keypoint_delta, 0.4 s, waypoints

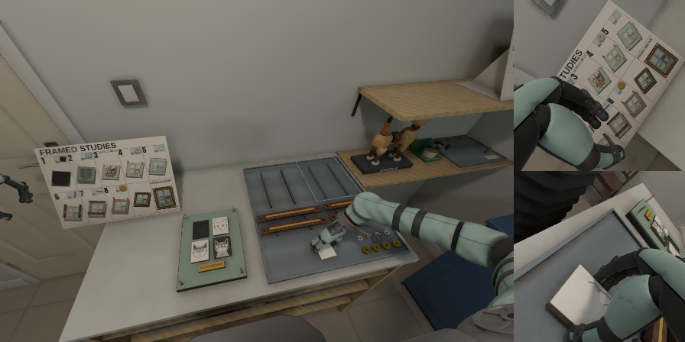R 232 648 307, 0 100 0, -96 0 -27, 52, tips 13 8 105, 20 72 106, 6 72 105. L -525 355 257, 0 100 0, -5 0 -100, 30, tips 12 -18 104, 17 -61 105, 4 -61 105. Base. Head -12 42. Camera 667, 0 69 72, 100 0 0

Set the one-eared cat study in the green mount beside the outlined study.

R500460500486500495514500505t500514499i499493500m500491499 L499500500500501496501500505t500500500i500500500m500500500 B500500500
